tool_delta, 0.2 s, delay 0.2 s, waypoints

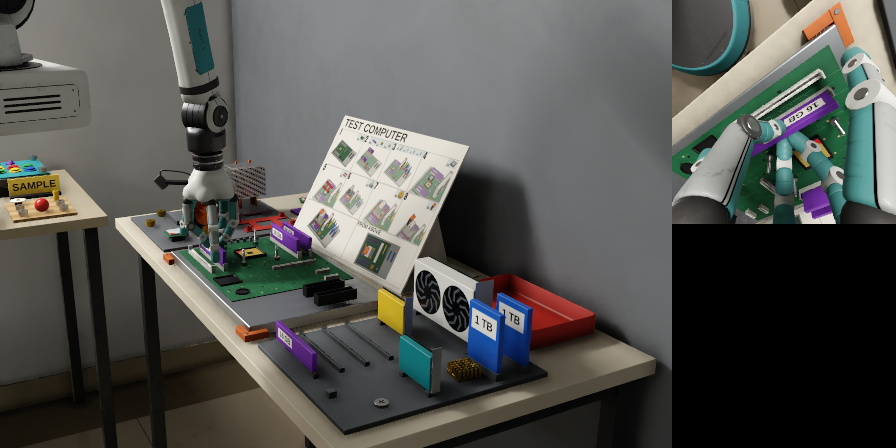R -244 490 1495, 1 100 2, 87 -2 49, 8, tips 0 -10 146, 89 -29 145, 6 11 147, -7 11 147, -89 -29 146. Base. Camera 555, 0 29 96, 100 0 0

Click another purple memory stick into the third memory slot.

R458502442500500500510t500493500i513496492m504504499r497504499l487496492 B500500500
